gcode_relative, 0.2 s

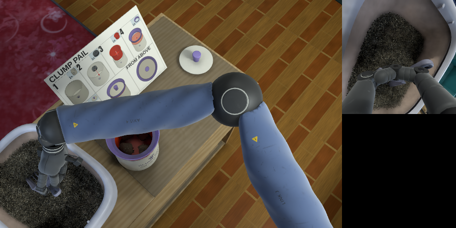R 849 119 129, -15 39 -91, -54 74 41, 0, tips 0 -2 164, 15 -27 117, -15 32 179. Base. Camera 444 -28 1173, 30 -26 -92, -65 -76 0

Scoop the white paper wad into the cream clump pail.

G91 G1 X3.6 Y1.5 Z-20.3 A0.5 B-5.5 C-0.5 S0.0
